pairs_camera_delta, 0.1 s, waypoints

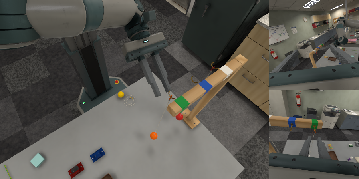R 84 3 491, 38 92 -2, -90 37 -24, 26. L 317 -500 513, -23 88 -42, -96 -14 22, 128. Camera 1729, 0 -50 -87

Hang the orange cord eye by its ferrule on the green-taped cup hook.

R: position x=-21 y=-26 z=+7 rotation rx=+4.6 ry=-1.8 rz=+1.1 | L: position x=+0 y=-1 z=+0 rotation rx=+0.0 ry=+0.1 rz=-0.1
